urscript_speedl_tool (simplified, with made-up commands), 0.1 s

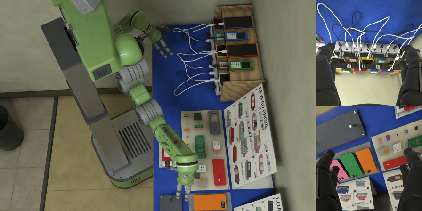R 25 1520 428, 0 100 0, 29 0 96, 126, tips 18 -74 147, 18 74 147, -18 74 147, -18 -74 147. L -48 1511 1152, 56 82 4, -7 0 100, 126, tips 18 74 147, 18 -74 147, -18 -74 146, -18 74 147. Base. Camera 2527, -6 88 46, 100 6 0

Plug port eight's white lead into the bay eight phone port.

halt
